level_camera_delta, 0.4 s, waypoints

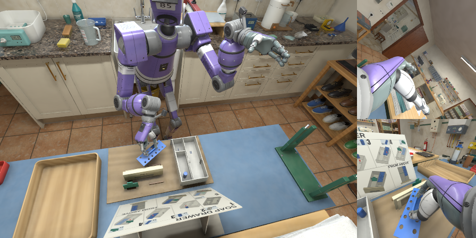R -74 755 423, 35 87 -35, -67 -2 -74, 24, tips 15 19 124, 15 72 125, 6 44 63, -10 42 56. L 322 297 546, -19 -3 -98, -98 -2 20, 96, tips 15 12 123, 21 -106 124, 4 -106 125, -13 -107 122. Base. Camera 863, 6 77 64, 100 -7 0

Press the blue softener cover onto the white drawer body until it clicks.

R591484471504443503485t501517496i502483496m500500500r500500500 L499501500500499500500 B499500500
